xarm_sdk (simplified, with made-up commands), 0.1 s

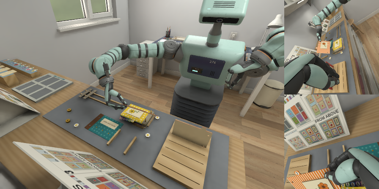R 626 -235 973, -17 92 -35, 74 -12 -67, 0, tips 12 35 103, 18 42 105, 4 43 105. L 384 126 1053, 0 0 -100, -53 84 0, 0, tips 12 -34 104, 18 -42 105, 4 -41 105. Base. Camera 979 37 1345, -72 -38 -58, -48 88 2
right.set_servo_cartesian([626.4, -235.4, 973.5, -117.8, -41.1, 29.6])
right.set_gripper_position(0)
right.move_thumb(12.4, 35.3, 103.4)
right.move_index(17.6, 42.0, 105.1)
right.move_middle(3.9, 43.2, 105.1)
left.set_servo_cartesian([383.6, 126.1, 1052.7, 179.9, -0.2, -147.7])
left.set_gripper_position(0)
left.move_thumb(12.3, -34.3, 104.2)
left.move_index(18.0, -42.0, 105.3)
left.move_middle(3.5, -40.8, 104.9)
base.move(0.0, 0.0, 0.0)

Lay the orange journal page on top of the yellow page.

right.set_servo_cartesian([611.0, -257.9, 967.9, -114.0, -32.3, 26.9])
right.set_gripper_position(4)
right.move_thumb(17.6, 66.2, 84.5)
right.move_index(15.3, 20.0, 91.8)
right.move_middle(4.2, 31.2, 98.4)
left.set_servo_cartesian([383.6, 126.0, 1052.7, 180.0, -0.2, -147.7])
left.move_thumb(13.3, -38.2, 103.0)
left.move_index(18.0, -39.4, 104.3)
left.move_middle(3.6, -40.1, 104.5)
